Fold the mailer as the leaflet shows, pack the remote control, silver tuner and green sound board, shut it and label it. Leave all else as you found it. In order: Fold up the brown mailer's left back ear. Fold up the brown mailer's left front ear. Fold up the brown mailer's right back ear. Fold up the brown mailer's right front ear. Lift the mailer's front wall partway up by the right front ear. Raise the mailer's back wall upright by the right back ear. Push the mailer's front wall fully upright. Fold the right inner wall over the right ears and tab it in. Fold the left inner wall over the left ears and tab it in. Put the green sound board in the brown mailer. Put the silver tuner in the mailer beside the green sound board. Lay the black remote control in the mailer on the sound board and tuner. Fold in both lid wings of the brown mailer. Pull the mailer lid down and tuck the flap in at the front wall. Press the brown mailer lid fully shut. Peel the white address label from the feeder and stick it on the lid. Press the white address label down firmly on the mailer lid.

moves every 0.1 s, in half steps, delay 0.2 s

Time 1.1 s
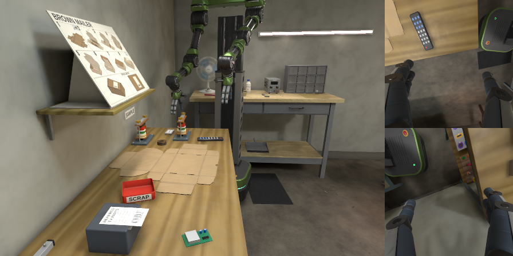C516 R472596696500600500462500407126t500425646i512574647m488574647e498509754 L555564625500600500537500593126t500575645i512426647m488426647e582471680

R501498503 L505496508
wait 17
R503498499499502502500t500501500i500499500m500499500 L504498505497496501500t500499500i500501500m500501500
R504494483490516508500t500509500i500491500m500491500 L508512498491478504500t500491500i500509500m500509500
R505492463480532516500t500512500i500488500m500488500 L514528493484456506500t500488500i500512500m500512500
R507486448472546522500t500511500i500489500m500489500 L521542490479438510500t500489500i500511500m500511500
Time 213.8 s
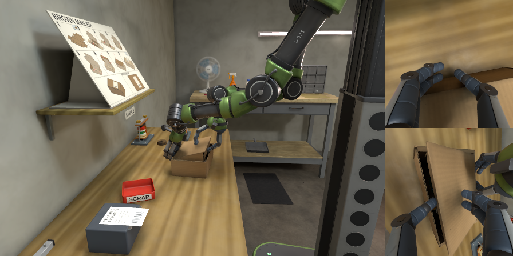C516 R513595507447585498417449522047t500468645i512533647m488533646e611535533 L476607508469594516545499589020t500519646i512482647m488482646e559526448

R522502495t500495500i500503500m500503500
R525506495 L502492497t500501499
R525512495t500497500 L492464490t500500499
R522518495i500501500 L486436481
R518524497 L480416475
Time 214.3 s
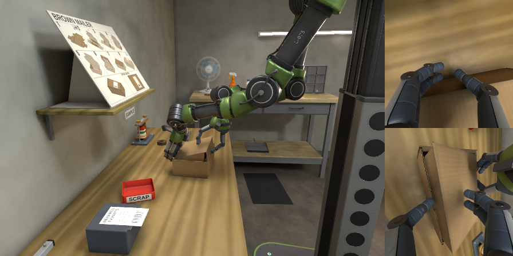C516 R517596507447585498417449522058t500462645i512537647m488537646e615536534 L476606507470594516546499589020t500520645i512482647m488482646e560526448

R515530498 L473414461498500506500i500499499
R513532499 L454428428499502521500
R511534498 L438448389496504536500i500499500
R508532498 L430470358494506546500
R508530498 L433482341490506553500
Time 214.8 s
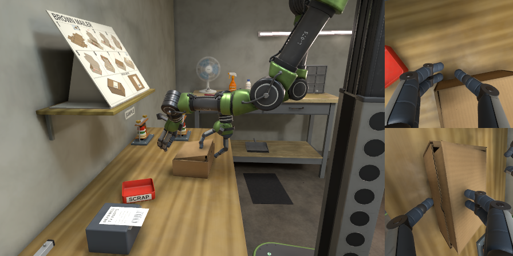C516 R519602506447585498417448522059t500461645i512537647m488539646e617536535 L468591496462591516546504589020t500519645i512482646m488482646e563528443

R506524499 L443492333487506554500
R506518499 L454496331483506556500
R503510499m500497500 L465496328477506554500
Rm500496500 L478496327472508555500
Rm500495500 L492496324467508555500
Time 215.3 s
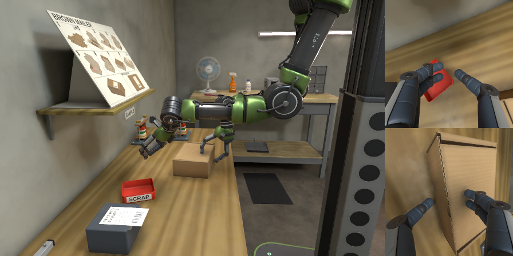C516 R520606506446584498418448522060t500461645i512537647m488541646e617536535 L455589463431572512545529585021t500519645i512481647m488482646e571532433

Rm500494500 L506496323462510552500
Rm500493500 L522496324456510550500
L538496329448512548500
Rm500492501 L554500333442514546500
L570504338433518542500
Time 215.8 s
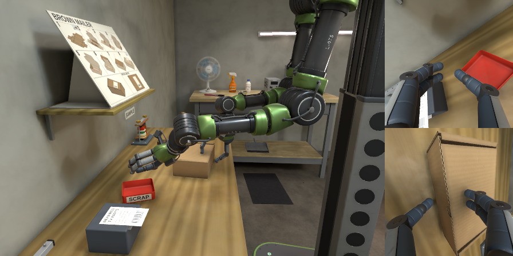C516 R520606506446584499418448522060t500461645i512537647m488541646e617536535 L456587426410544503533564569021t500519645i512481647m488482646e583535427

Rm500491500 L588516347424522537500
Rm500491500 L598536365418526531500
Rm500490500 L591572399417532518500
L574594436424534508500
Rm500490499 L545578470448524500500
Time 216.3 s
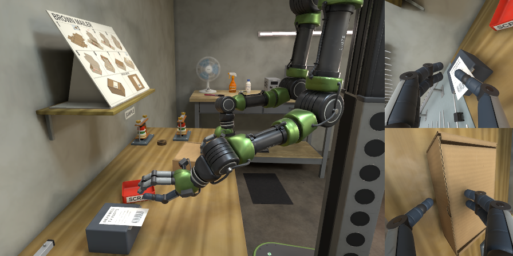C516 R520606506446584499418447522060t500461645i512537647m488540647e617536535 L472592396402520503520595523021t500519645i512481647m488482646e595536428

Rm500489499 L524544489472514499500
hold
Rm500489499
Rm500489499
Rt500501500i500498500m500492499 Lt500499500i500502500m500501500
